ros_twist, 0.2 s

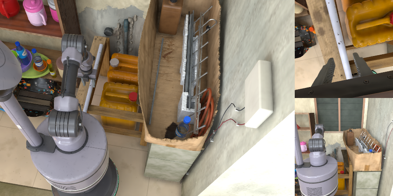R 491 55 98, -1 -1 -100, 2 -100 1, 48. Camera -432 -326 1765, 47 1 -88, 15 -99 7

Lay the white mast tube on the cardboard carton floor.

twist: {linear: {x: 0.003, y: 0.011, z: -0.072}, angular: {x: 0.00, y: 0.00, z: 0.00}}
gripper: {position: 0.048}
